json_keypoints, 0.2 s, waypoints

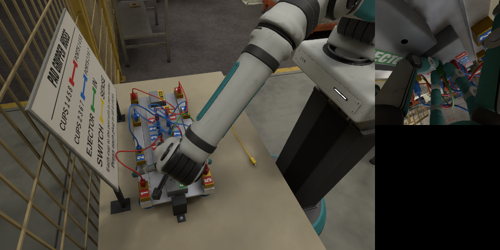R 649 117 110, 2 -64 -77, -1 -77 64, 13, tips 0 -11 145, 109 -36 132, 13 11 147, -12 11 147, -112 -36 130. Base. Camera 695 518 668, -16 -67 -73, -97 22 1
{"arm": {"points": [646.6, 193.7, 201.9, 649.0, 130.1, 98.8, 648.6, 104.3, 120.2], "thumb": [0.0, -10.7, 144.8], "index": [109.3, -35.6, 132.5], "middle": [12.6, 11.0, 147.2], "ring": [-12.5, 11.2, 147.0], "little": [-111.6, -36.4, 130.4]}, "base": [0.0, 0.0, 0.000]}

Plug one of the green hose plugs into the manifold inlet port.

{"arm": {"points": [646.8, 192.8, 200.1, 649.2, 134.4, 92.7, 648.7, 98.4, 122.4], "thumb": [0.0, -22.7, 146.9], "index": [113.3, -36.6, 128.5], "middle": [13.7, 18.0, 147.2], "ring": [-13.5, 18.2, 147.0], "little": [-112.7, -36.4, 129.3]}, "base": [0.0, -0.2, 0.000]}
